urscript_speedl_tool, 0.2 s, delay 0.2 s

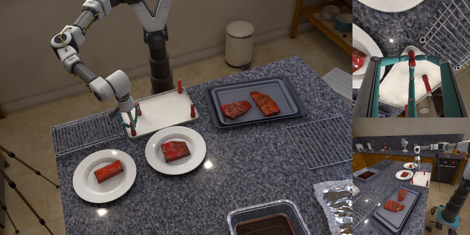R -288 1193 1078, 2 100 9, -43 -7 90, 17, tips 0 -13 197, 13 10 199, -13 9 198. Base. Camera 1258, -5 73 68, 100 7 0

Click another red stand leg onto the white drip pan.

speedl(in_tool([-0.049, 0.066, -0.151, 0.03, 0.02, 0.00]), a=5)
rq_move(220)
set_thumb([0.000, -0.011, 0.000])
set_index([0.008, 0.006, 0.002])
set_middle([-0.011, 0.008, 0.005])
set_base([0.000, 0.000, 0.00])
